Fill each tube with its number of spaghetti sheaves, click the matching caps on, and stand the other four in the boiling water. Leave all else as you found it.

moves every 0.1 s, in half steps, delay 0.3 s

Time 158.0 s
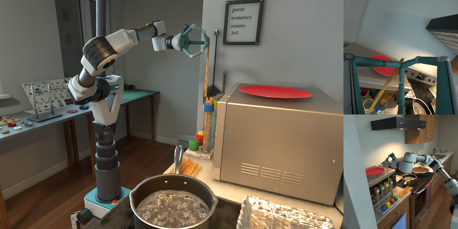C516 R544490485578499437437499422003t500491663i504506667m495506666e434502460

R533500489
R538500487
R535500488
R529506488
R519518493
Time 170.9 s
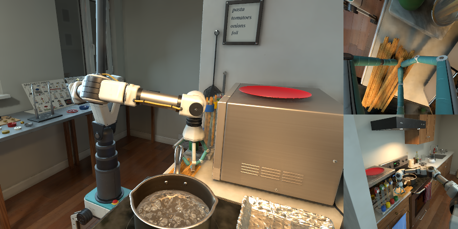C516 R523617446500600500586500448007t500486667i504504667m492505666e434533445

hold
Rt500507496i493494495m505496497
Rt500512493i488491491m510493494
Rt500513493i487490490m512492493
Rm512492492
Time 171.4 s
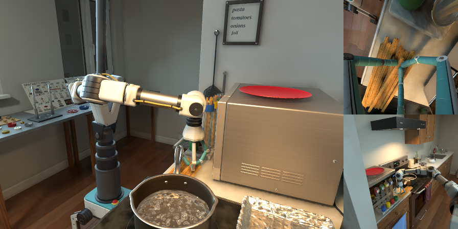C516 R523617446500600500586500448006t500486667i504505667m493505665e434533445

Rt500508497
Rt500509496
hold
hold
R499496504
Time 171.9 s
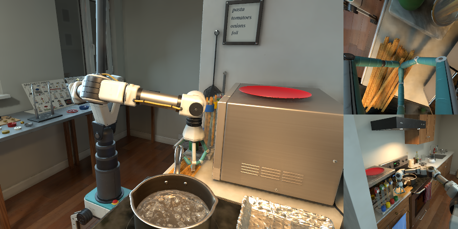C516 R523617446500600500586500448003t500491663i502505667m493505666e434533445

R499494504
R499490504
R499484502
R499472502
R499462502
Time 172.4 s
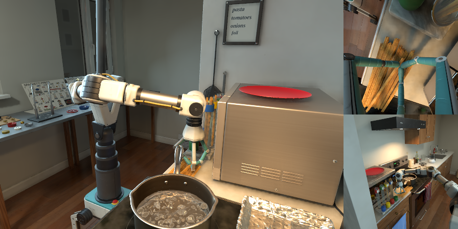C516 R523617446500600501586501448003t500491663i502505667m493505666e434533445

R499468504
R499478504
hold
hold
hold
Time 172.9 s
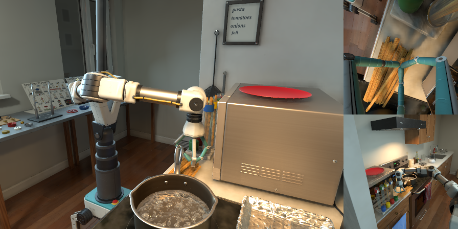C516 R523612446500600500586500448003t500491663i502505667m493505666e433531445

hold
R499480504498502499500
R496458507499502497500e494482500
R491430516500506494500e474466496
R480412529502512486500
R466404550503520476500
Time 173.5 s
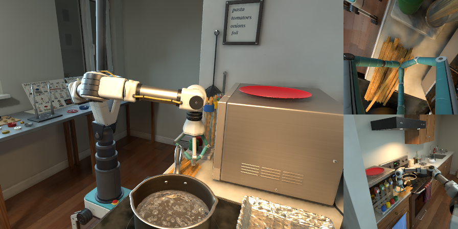C516 R523611446500600500585500448003t500491663i502505667m493505666e433530445

R451400569505526464500
R440394586507532456500
R433390594509536450500e356474464
R430386596510538449500e358478472
R427384593510540449500
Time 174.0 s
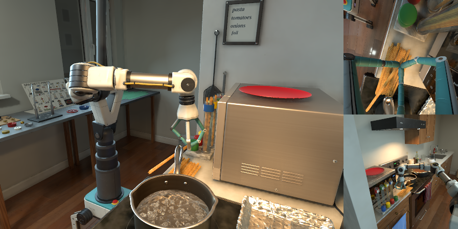C516 R518593454515599501578489438003t500491663i502505667m493505666e416521439

R427378586510540449500
R431372579510540449500
R438368571510538449500
R445364561510538449500e414486507
R459358552510538449500e431476512
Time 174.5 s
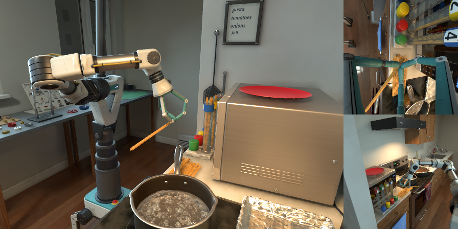C516 R506569471550587497550469419003t500491663i502505667m493505666e389517436

R472354542510540447500e453470517
R496352534510540447500e487470515
R519356527510540449500
R545360523508540448500
R567368521508540448500e563438532
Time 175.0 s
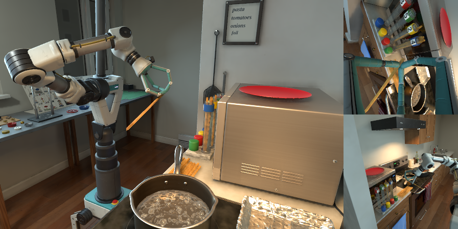C516 R499539481576563485513463408003t500491663i502505667m493505667e377511438

R588378521507540445500e586436539
R603392520508540446500e603434551
R618404518508540446500e616432565
R626414520507538445500e625436577
R628428521506536447500e631448583
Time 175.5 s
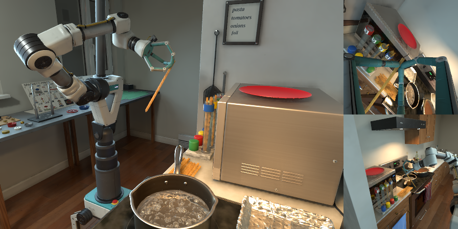C516 R511511483587535465474471408003t500491663i502505667m493505667e392497446

R622442517505534451500e629462584
R605458514504528459500e609476574
R581470510504522468500e580482565
R546482506e546488541
R520488504501506490500
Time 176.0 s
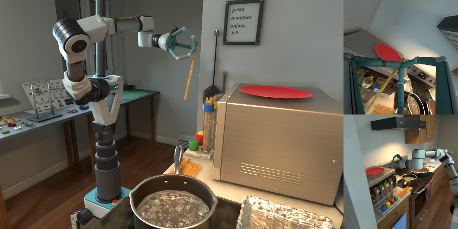C516 R536494485582507443444491418003t500491663i502505667m493505667e418486464

hold
hold
hold
hold
R509500499494500498500
